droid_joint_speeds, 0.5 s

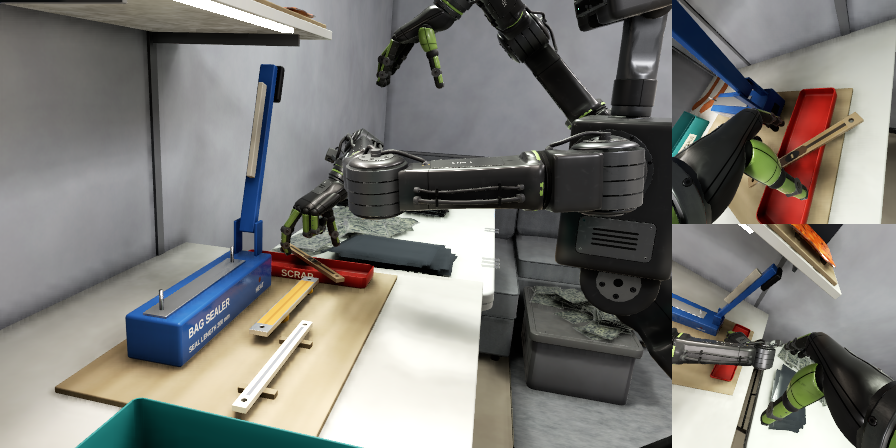R joints 138 5 -84 81 -82 99 -103, 423 68 405, 0 0 -100, 100 0 0, 96, tips 15 -12 123, 21 106 124, 4 106 125, -13 107 122, -28 104 102. L joints 84 24 -82 88 50 -112 114, 576 158 74, 1 -1 -100, -53 -85 0, 96, tips 16 11 123, 22 -104 125, 6 -103 126, -10 -40 66, -21 -39 59. Torso joints 322. Base. Camera 39 1050 385, 46 -85 -25, -87 -48 4

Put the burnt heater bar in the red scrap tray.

[-0.01, 0.00, 0.00, 0.02, 0.00, -0.01, 0.01, 0.00, 0.000, 0.000, 0.000, 0.000, 0.000, 0.000, 0.000, 0.000, 0.000, 0.000, 0.000, 0.000, 0.000, 0.000, 0.000, 0.00, 0.00, -0.03, 0.00, 0.01, 0.03, 0.02, 0.07, -0.001, -0.015, 0.002, 0.000, 0.019, 0.003, 0.000, 0.013, 0.000, 0.000, 0.000, 0.000, 0.000, 0.000, 0.000, 0.006, 0.000, 0.000, 0.000]
